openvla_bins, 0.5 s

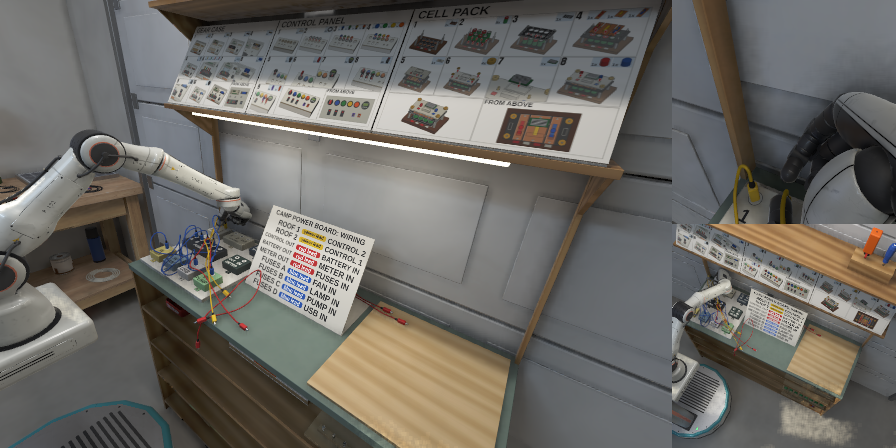R -507 -6 1380, -57 60 55, 44 -35 83, 6, tips 24 47 155, 25 85 157, 9 62 97, -15 58 87, -31 56 79. Base. Camera 662, 6 -91 -40

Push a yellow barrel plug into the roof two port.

128 128 128 128 128 128 0 128 131 128 129 122 128 128 127 134 128 127 131 128 127 131 128 128 128
